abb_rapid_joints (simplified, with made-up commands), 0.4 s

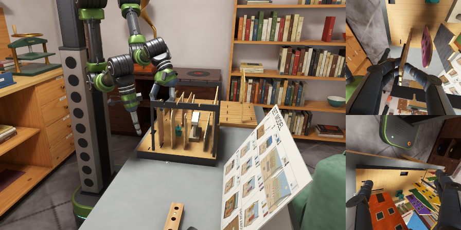R joints 47 -7 126 7 -106 -151, 315 -379 126, -1 56 -83, -35 77 53, 126, tips 0 -75 145, 12 74 146, -12 74 146. L joints -60 37 71 -18 -72 -114, 416 -392 180, -13 -40 -91, 99 -7 -11, 0, tips 0 8 144, 12 -7 146, -12 -7 146. Torso joints 658. Base. Camera 660 -1306 529, -19 91 -38, 98 21 0
T_ROB_R: MoveAbsJ [47.4,-7.4,125.5,7.1,-106.5,-151.3], v10, fine, tool0;
T_ROB_R: g_MoveTo 126.1;
T_ROB_R: Set_thumb [0.0,-75.2,145.2];
T_ROB_R: Set_index [11.5,73.9,146.4];
T_ROB_R: Set_middle [-11.5,73.8,146.5];
T_ROB_L: MoveAbsJ [-60.3,37.1,70.9,-17.8,-72.0,-113.6], v10, fine, tool0;
T_ROB_L: g_MoveTo 0.0;
T_ROB_L: Set_thumb [0.0,7.5,144.2];
T_ROB_L: Set_index [11.5,-6.9,146.1];
T_ROB_L: Set_middle [-11.5,-7.4,145.8];
Set_torso [657.7];
Set_base [0.0,0.0,0.0];

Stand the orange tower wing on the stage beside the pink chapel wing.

T_ROB_R: Set_index [11.5,73.9,146.5];
T_ROB_R: Set_middle [-11.5,73.6,146.5];
T_ROB_L: MoveAbsJ [-60.4,36.8,70.9,-18.7,-71.8,-111.9], v10, fine, tool0;
T_ROB_L: Set_thumb [0.0,-15.6,131.1];
T_ROB_L: Set_index [11.5,16.0,133.1];
T_ROB_L: Set_middle [-11.5,13.9,134.4];
Set_base [0.0,-0.2,0.0];
